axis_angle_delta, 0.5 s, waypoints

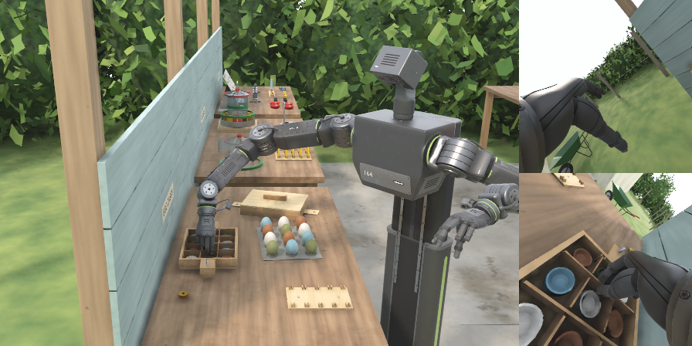R 513 -411 38, 4 -2 -100, 60 80 1, 0, tips 12 34 105, 20 46 105, 5 45 106, -9 35 49, -18 34 45. L 420 399 321, 57 -5 -82, -81 8 -57, 81, tips 13 11 103, 20 -89 104, 5 -90 105, -8 -34 56, -18 -32 50. Base. Camera 1494 976 882, -62 -72 -32, -76 65 0

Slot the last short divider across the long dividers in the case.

right position: 0.0 0.0 -0.1; rotation: -0.77 -0.64 -0.01 0.1; thumb: 0.0 0.6 -0.2; index: -0.1 -0.2 -0.1; middle: 0.0 -0.4 -0.2; ring: 0.1 -0.1 0.1; little: 0.0 0.0 0.1
left position: 0.0 0.1 0.0; thumb: 0.0 0.0 0.0; index: 0.0 0.0 0.0; middle: 0.0 0.0 0.0; ring: 0.0 0.0 0.0; little: 0.1 0.0 0.0
base: 0.0 0.0 0.0
